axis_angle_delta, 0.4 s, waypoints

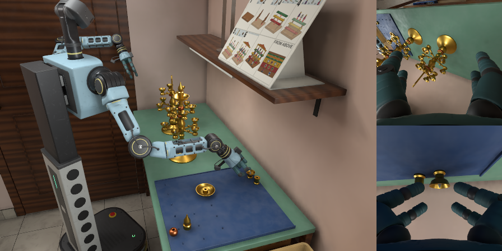R 454 -662 56, 57 -44 -69, 62 79 0, 39, tips 19 -28 112, 19 27 112, -19 27 112, -19 -27 112. L 460 199 336, -2 -59 -81, 56 66 -50, 112, tips 19 66 131, 19 -66 131, -19 -66 131, -19 66 131. Base. Camera -424 -1176 782, 63 63 -45, 71 -71 -1

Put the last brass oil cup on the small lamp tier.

right position: 3.2 -2.3 -2.6; rotation: -0.95 -0.30 0.10 0.2; gripper: 3.4; thumb: 0.0 0.3 -0.2; index: 0.0 -0.3 -0.1; middle: 0.0 -0.2 -0.2; ring: 0.0 0.2 -0.2
left position: 0.0 0.0 -0.1
base: 0.0 0.0 0.0
